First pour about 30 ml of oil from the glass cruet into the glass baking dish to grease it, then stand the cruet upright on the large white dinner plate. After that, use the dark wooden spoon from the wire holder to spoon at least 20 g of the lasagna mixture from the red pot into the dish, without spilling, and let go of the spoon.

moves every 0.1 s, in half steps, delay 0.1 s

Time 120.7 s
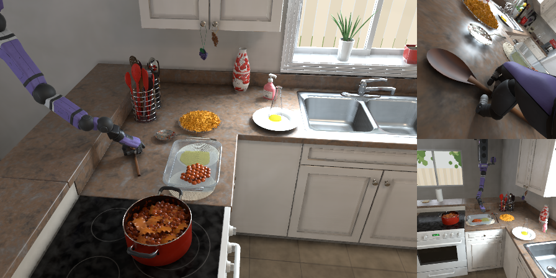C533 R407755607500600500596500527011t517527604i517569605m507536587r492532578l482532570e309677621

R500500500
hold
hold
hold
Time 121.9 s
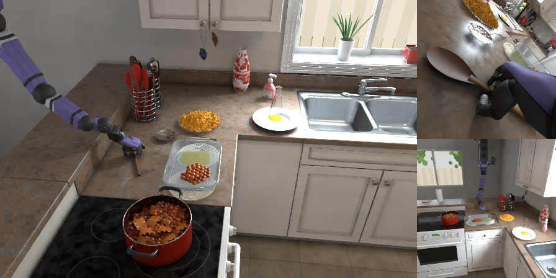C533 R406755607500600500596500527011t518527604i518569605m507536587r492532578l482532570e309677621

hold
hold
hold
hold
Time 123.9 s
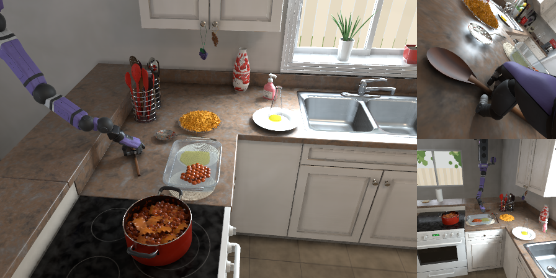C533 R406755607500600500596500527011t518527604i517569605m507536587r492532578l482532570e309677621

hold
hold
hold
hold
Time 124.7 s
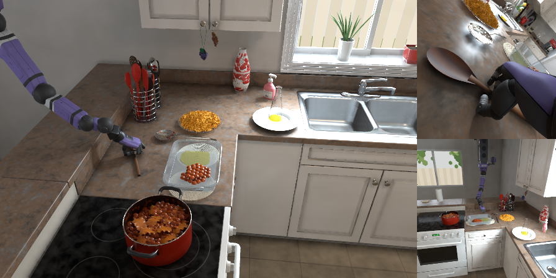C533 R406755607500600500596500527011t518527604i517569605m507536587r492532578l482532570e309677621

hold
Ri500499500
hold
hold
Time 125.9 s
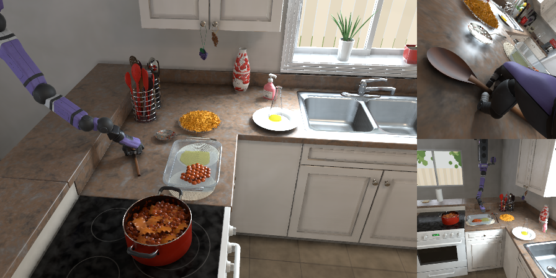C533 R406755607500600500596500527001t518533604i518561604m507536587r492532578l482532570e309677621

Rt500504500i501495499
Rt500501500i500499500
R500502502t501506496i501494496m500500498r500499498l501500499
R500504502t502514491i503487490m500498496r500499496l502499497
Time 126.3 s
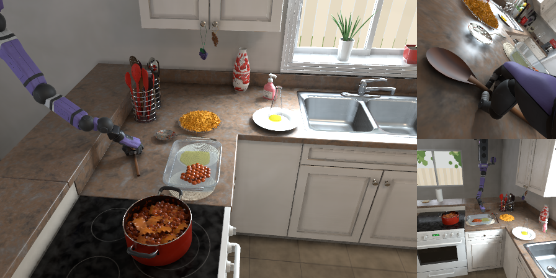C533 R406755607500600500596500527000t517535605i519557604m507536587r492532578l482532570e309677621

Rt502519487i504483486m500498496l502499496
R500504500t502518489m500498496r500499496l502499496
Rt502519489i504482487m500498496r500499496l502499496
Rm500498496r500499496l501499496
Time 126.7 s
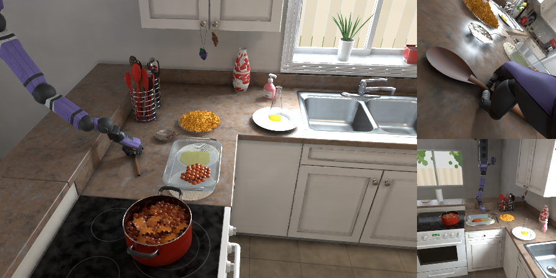C533 R406756607500600500596500527000t518537603i519556602m507534582r492531575l483531566e309677621

R498502500t502519488m500499496r500499496l501499496
Rm500499496r500499496l501500497
Rm500499496r500499496l501500497
Ri504482486m500499496r500499496
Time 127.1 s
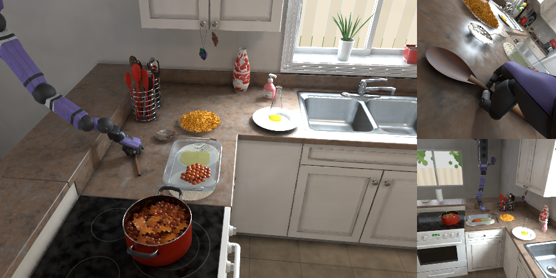C533 R407756607500600500596500527000t518537603i519556603m507532577r492529570l484530561e309677621

hold
R498502500m500500497r500500496l500501499
hold
hold
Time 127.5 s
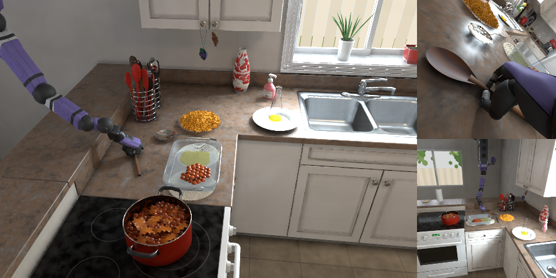C533 R407755607500600500596500527000t518537603i519556603m507532573r492528567l484530558e309677621

Rm500501498r499500497l500501499
hold
hold
hold
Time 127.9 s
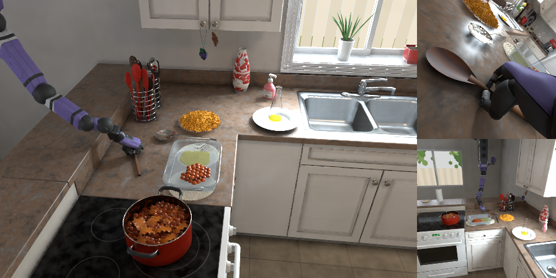C533 R407755607500600500596500527000t518537604i519556603m507532571r492529565l483531556e309677621

hold
hold
hold
hold
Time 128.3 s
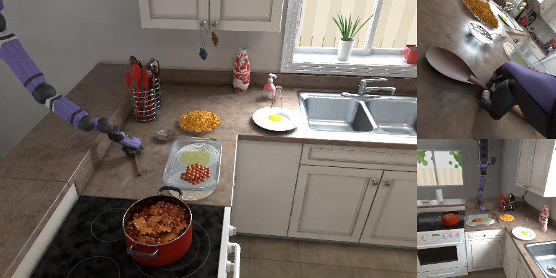C533 R407755607500600500596500527000t518537604i519556603m507533571r492529564l483531556e309677621

hold
hold
R500492500
R500484500
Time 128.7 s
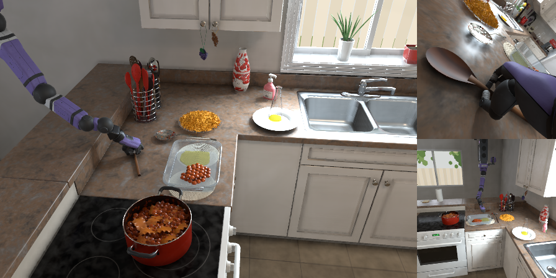C533 R407755607500600500596500527000t518537604i519556603m507533571r492529564l483531556e309677621

R500474500
R502468500
R506458500
R513452497
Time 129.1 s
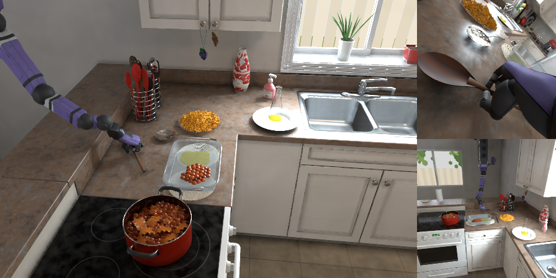C533 R406751608500600500596500527000t516537604i520556603m507533571r492529564l483531556e307678622

R513452497
R511460499
R506476500t504519486m500500499
hold
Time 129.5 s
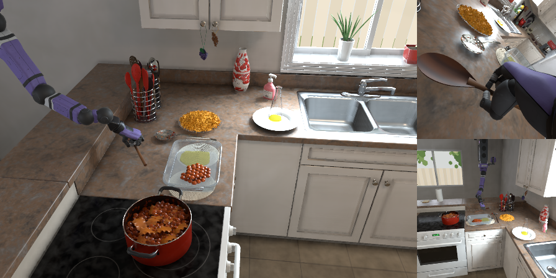C533 R409742607500600500596500527000t516537604i520556603m507533571r492529564l483531556e308677621

hold
hold
hold
Ri504483487m499498505r500499506l501500506
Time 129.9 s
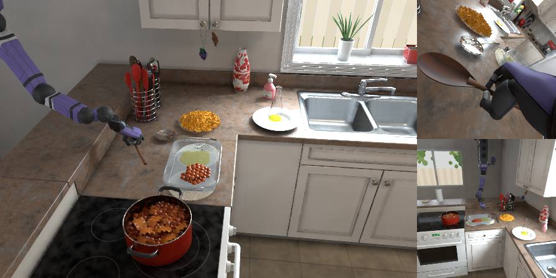C533 R409741607500600500596500527000t516538604i520556603m507533570r492529564l483531556e309677621

Rm499500507r499502510l501500507
Rm499500507r499502510
Rt504519486m500500507r500501508l501500505
Rm500500506r500500505l501500504
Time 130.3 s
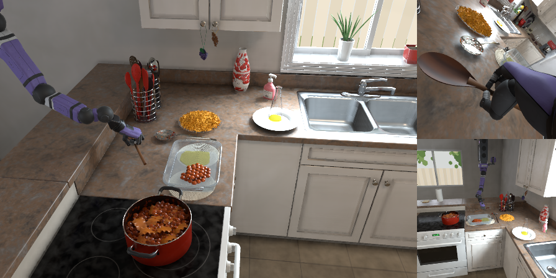C533 R409741607500600500596500527000t516538604i519556603m506532576r491530573l483531562e309677621

Rm500500506r500499505l501499504
Rm500500505r500499505l501499504
hold
hold
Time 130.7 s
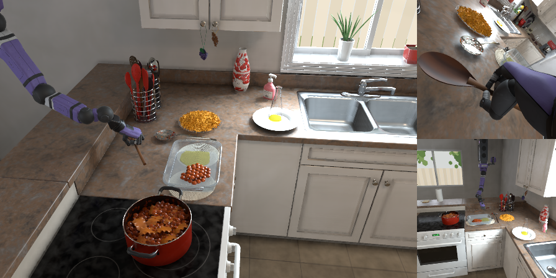C533 R409741607500600500596500527000t517538604i519556603m506531583r491529581l485530568e309677621

hold
hold
hold
hold
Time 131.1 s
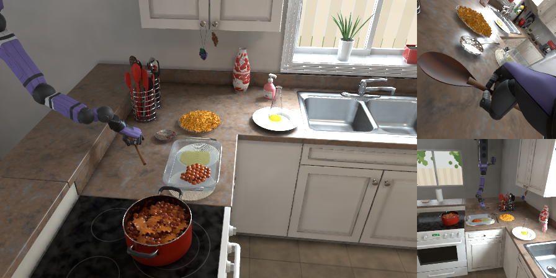C533 R409741607500600500596500527000t517538604i519556603m506531585r491529582l485530569e309677621

hold
hold
hold
hold
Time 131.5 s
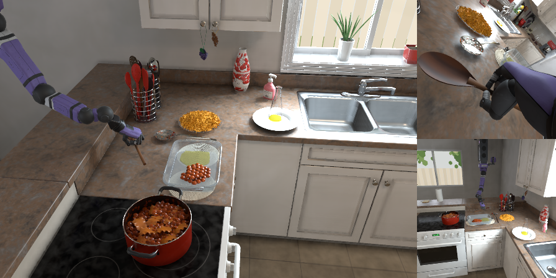C533 R409741607500600500596500527000t517538604i519556603m506531585r491529582l485530569e309677621

hold
hold
hold
hold
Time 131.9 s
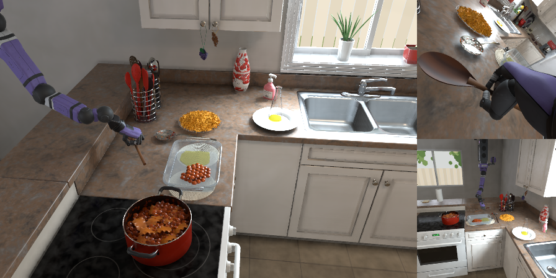C533 R409741607500600500596500527000t517538604i519556603m506531585r491529582l485530569e309677621

hold
hold
hold
hold
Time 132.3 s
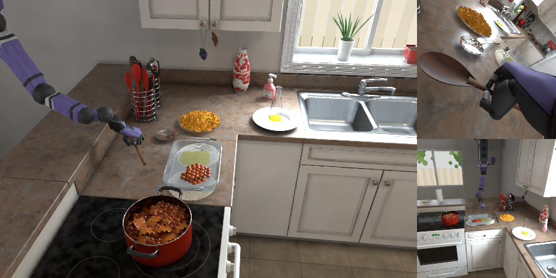C533 R409741607500600500596500527000t517538604i519556603m506531585r491529582l485530569e309677621

hold
hold
hold
hold
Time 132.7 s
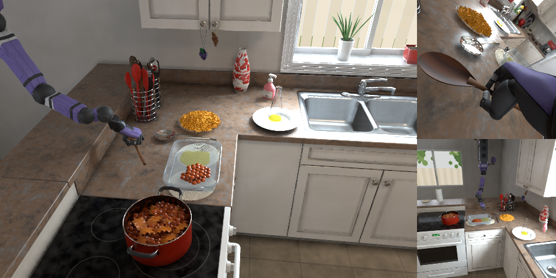C533 R409741607500600500596500527000t517538604i519556603m506531585r491529582l485530569e309677621

hold
hold
hold
hold
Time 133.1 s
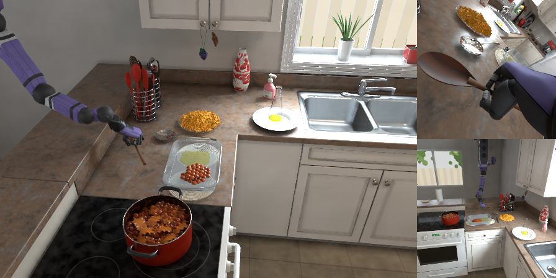C533 R409741607500600500596500527000t517538604i519556603m506531585r491529582l485530569e309677621

hold
hold
hold
hold
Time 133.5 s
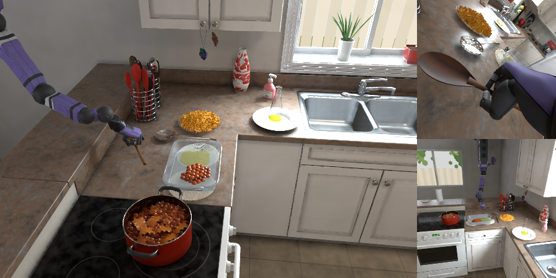C533 R409741607500600500596500527000t517538604i519556603m506531585r491529582l485530569e309677621

hold
hold
hold
hold
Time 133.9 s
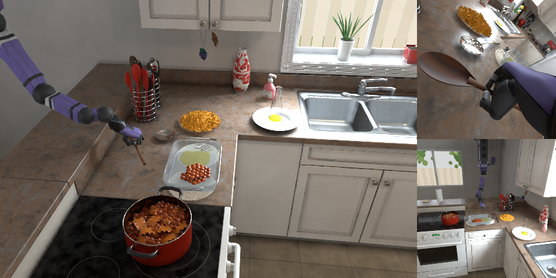C533 R409741607500600500596500527000t517538604i519556603m506531585r491529582l485530569e309677621

hold
hold
hold
hold
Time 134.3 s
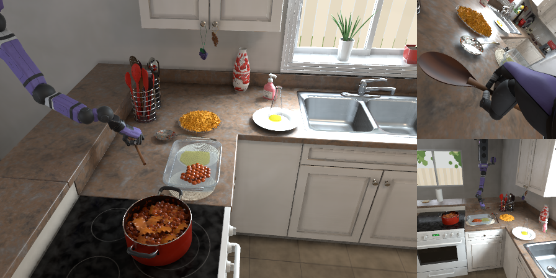C533 R409741607500600500596500527000t517538604i519556603m506531585r491529582l485530569e309677621

hold
hold
hold
hold
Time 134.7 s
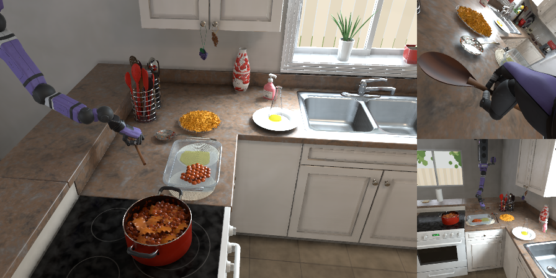C533 R409741607500600500596500527000t517538604i519556603m506531585r491529582l485530569e309677621

hold
hold
hold
hold
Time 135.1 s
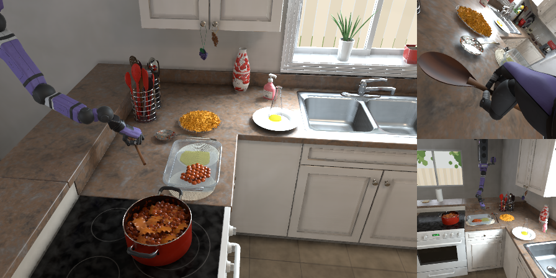C533 R409741607500600500596500527000t517538604i519556603m506531585r491529582l485530569e309677621

hold
hold
hold
hold
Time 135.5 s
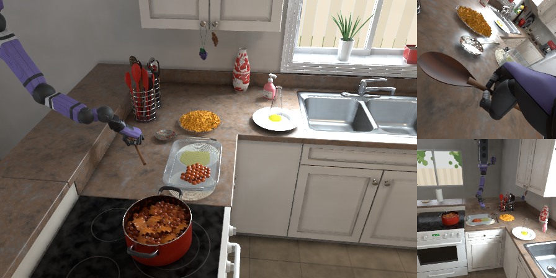C533 R409741607500600500596500527000t517538604i519556603m506531585r491529582l485530569e309677621

hold
hold
hold
hold
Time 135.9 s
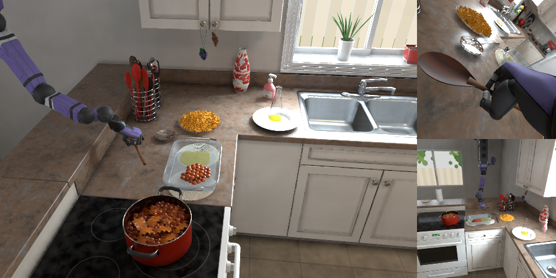C533 R409741607500600500596500527000t517538604i519556603m506531585r491529582l485530569e309677621

hold
hold
hold
hold
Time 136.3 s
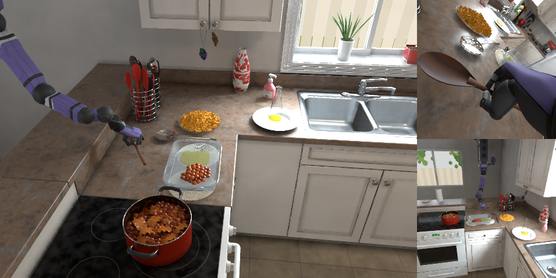C533 R409741607500600500596500527000t517538604i519556603m506531585r491529582l485530569e309677621

hold
hold
hold
hold
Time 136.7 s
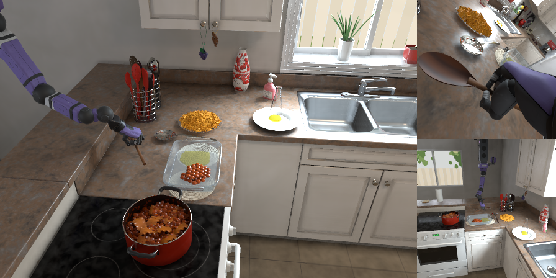C533 R409741607500600500596500527000t517538604i519556603m506531585r491529582l485530569e309677621

hold
hold
hold
hold
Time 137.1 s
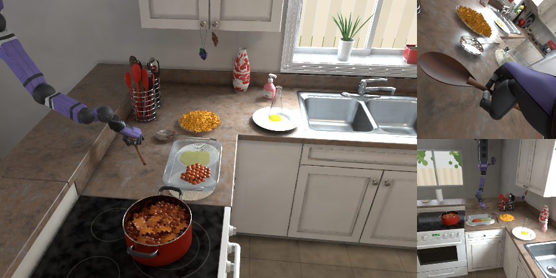C533 R409741607500600500596500527000t517538604i519556603m506531585r491529582l485530569e309677621

hold
hold
hold
hold
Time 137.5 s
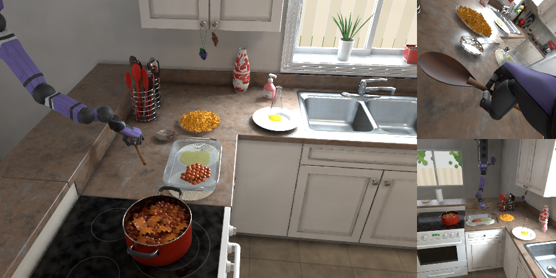C533 R409741607500600500596500527000t517538604i519556603m506531585r491529582l485530569e309677621

hold
hold
hold
R502484484498504501500
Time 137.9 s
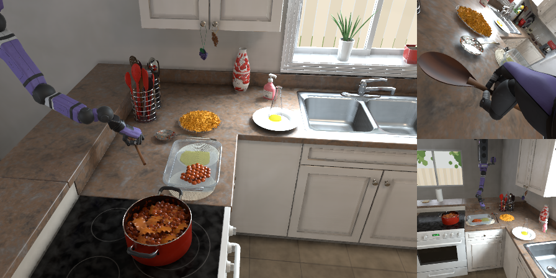C533 R409741607500600500596500527000t517538604i519556603m506531585r491529582l485530569e309677621

R505468464493508502500
R510450436487512501500
R509444422481516501500
R507438407477520500500
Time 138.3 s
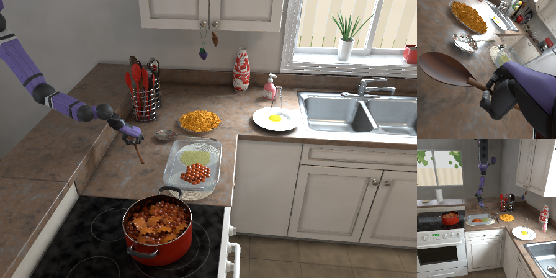C533 R410736601499600496597502522000t517538604i519556603m506531585r491529582l485530569e309676620

R503438404475520500500
R499438399474518498500
R496440400474518498500
R492442401474520498500
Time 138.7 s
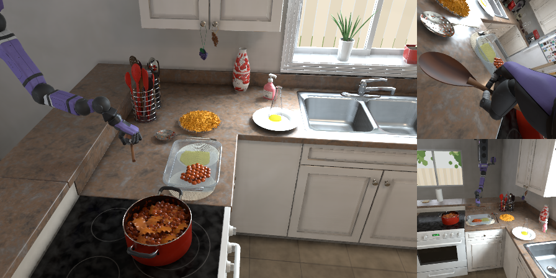C533 R411723581498598480600504509000t517538604i519556603m506531585r491529582l485530569e309676618

R489442402473520500500
R484440401473520500500
R481438402473520500500
R479436404474520498500
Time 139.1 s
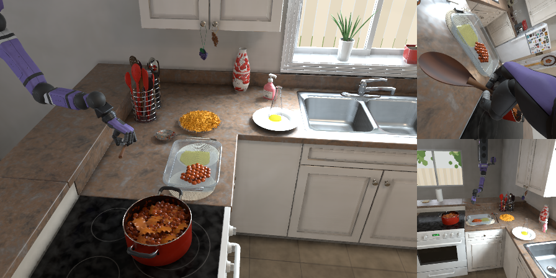C533 R408711560496593464600503494000t517538604i519556603m506531585r491529582l485530569e311674618

R478434406473520500500
R474432407473522500500
R475430411473524501500
R473434417475522502500
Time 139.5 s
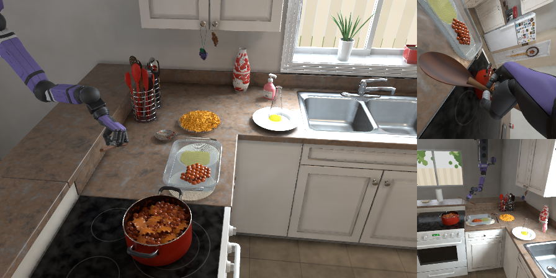C533 R404697541491586450598499480000t517538604i519556603m506531585r491529582l485530569e315670615

R477438426476520504500
R480452441480516505500
R487466462484512504500
R492484482
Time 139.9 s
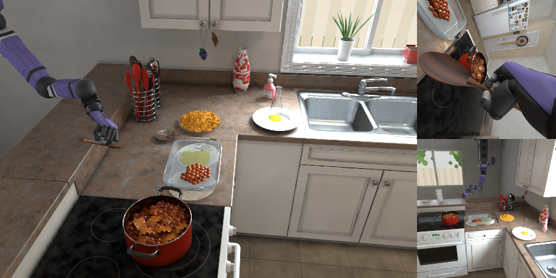C533 R399685525482578439594496467000t517538604i519556603m506531585r491529582l485530569e320664612

R497494495
hold
hold
hold
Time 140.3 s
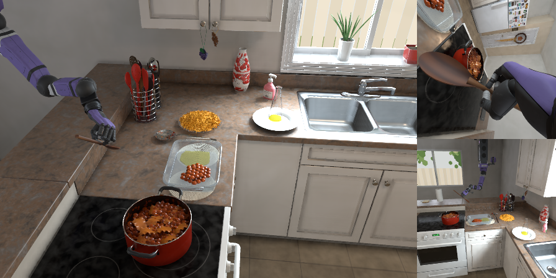C533 R397683523480575437594496465000t517538604i519556603m506531585r491529582l485530569e321663612

hold
hold
B500496500
B500489500
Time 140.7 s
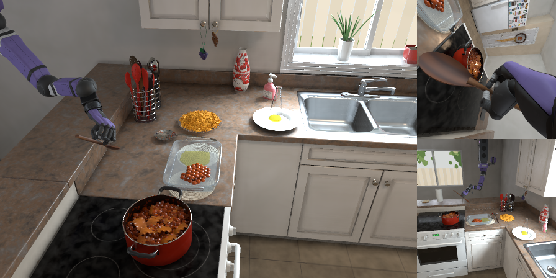C533 R397683523480575437594496465000t517538604i519556603m506531585r491529582l485530569e321663612

B499479500
B499470499
R502500499 B498461499
B498454499
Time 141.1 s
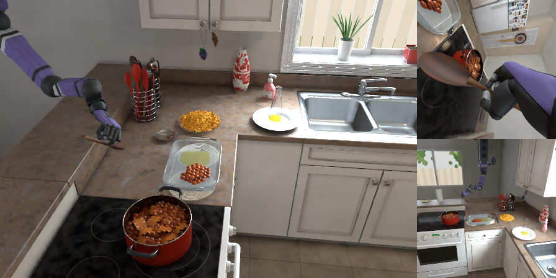C533 R404683522480575437593496465000t517538604i519556603m506531585r491529582l485530569e328663611

B498446499
B498440498
B497435498
B498431498
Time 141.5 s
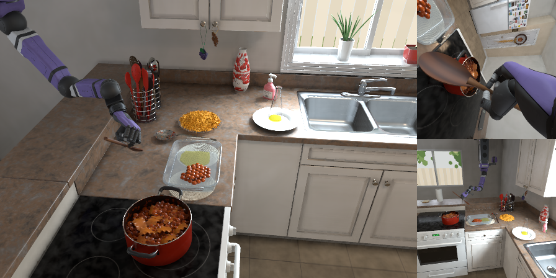C533 R425683519479575437593496464000t517538604i519556603m506531585r491529582l485530569e349663608

B498428499
B497425499
B497424499
B498425498
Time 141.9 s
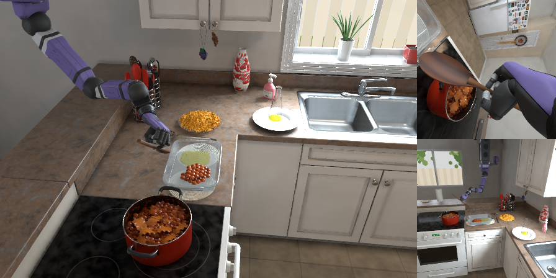C533 R453683515479575437593496464000t517538604i519556603m506531585r491529582l485530569e378663604

B498427498
B498429498
B498433499
B498438499
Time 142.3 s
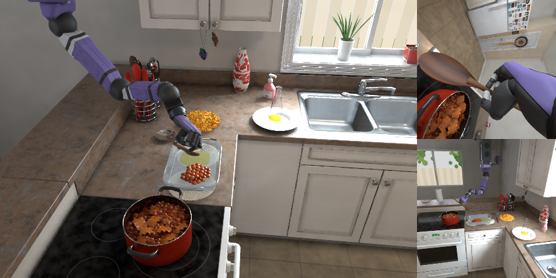C533 R482683510479575437593496464000t517538604i519556603m506531585r491529582l485530569e407662600

B498444499
B499450498
B499458499
B499466499
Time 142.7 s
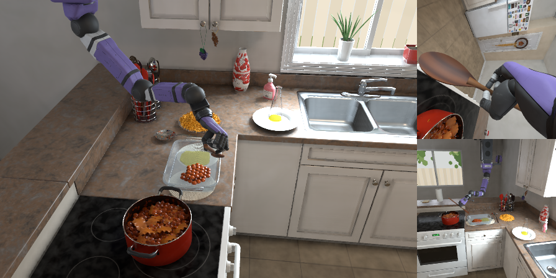C533 R505683507479575437593496463000t517538604i519556603m506531585r491529582l485530569e430662597

B500475500
B500484500
B500493499
B500499493
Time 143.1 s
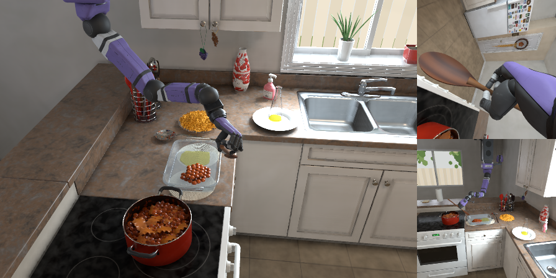C533 R516683506479575438593496463000t517538604i519556603m506531585r491529582l485530569e441662596

B500501481
B500500467
B500500453
B500500441
